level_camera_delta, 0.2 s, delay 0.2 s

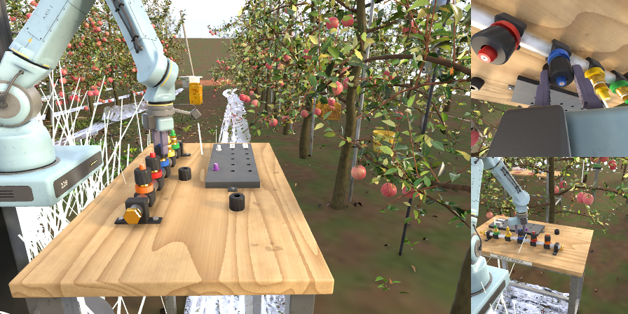R -188 213 747, 0 100 0, -63 0 77, 32. Camera 1155, 0 30 95, 100 0 0

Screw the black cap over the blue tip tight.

R491500496500568500490
